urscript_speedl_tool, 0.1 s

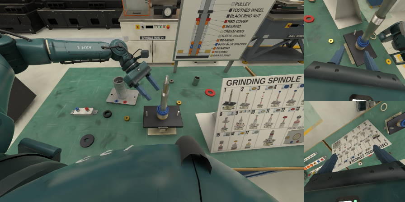R 388 111 188, 0 100 0, -97 0 26, 110. L 4 353 343, 63 66 -40, -54 0 -84, 58. Base. Head 15 50. Camera 502, 0 77 64, 100 0 0

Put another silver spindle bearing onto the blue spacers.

speedl(in_tool([0.000, 0.000, 0.000, 0.00, 0.00, 0.00]), a=5) # right
rq_move(0) # right
speedl(in_tool([-0.129, -0.150, -0.154, 0.40, 0.01, -0.29]), a=5) # left
rq_move(105) # left
set_base([0.000, 0.000, 0.00])
set_head([0.00, 0.00])
